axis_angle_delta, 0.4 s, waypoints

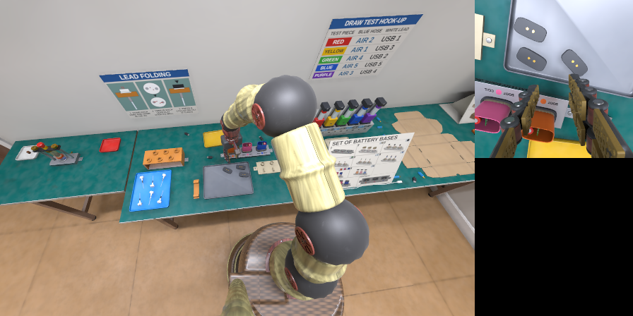R 538 225 112, 1 0 -100, -39 92 0, 40. Base. Camera 46 195 930, 51 0 -86, 1 -100 0

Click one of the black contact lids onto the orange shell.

position: -3.0 2.5 -2.9; rotation: -0.01 0.00 1.00 35.6
base: 0.0 0.0 0.0
